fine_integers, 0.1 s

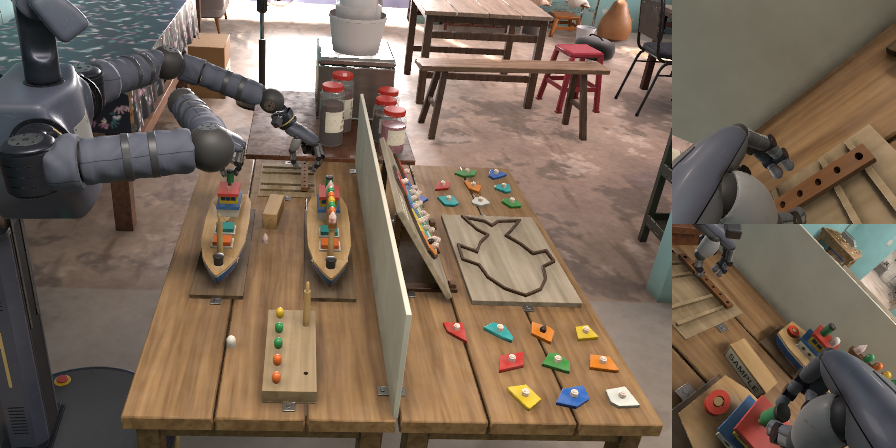R 427 159 165, 3 2 -100, 98 18 3, 5, tips 15 32 124, 16 60 125, 7 45 63, -10 43 56, -22 41 51. L 643 447 51, 0 0 -100, -100 8 0, 38, tips 15 -20 124, 23 -73 126, 6 -73 126, -10 -40 66, -21 -39 59. Camera 467 -1463 914, 13 87 -48, 99 -11 6
42685,15875,16531,19997,24068,499,523,1483,3193,12390,1567,5959,12489,679,4473,6279,-1036,4275,5621,-2189,4146,5112,64280,44702,5134,21332,-23035,-31,3800,1501,-2029,12407,2346,-7326,12592,623,-7331,12553,-977,-4029,6588,-2107,-3890,5928

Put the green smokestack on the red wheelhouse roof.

42705,15894,17013,19984,24073,495,0,1575,4874,11813,1828,4417,11915,675,4473,6268,-1050,4308,5608,-2134,4104,5143,64262,44712,5136,21335,-23034,-36,3847,1513,-2002,12410,2357,-7339,12609,620,-7347,12581,-981,-4017,6627,-2083,-3890,5932
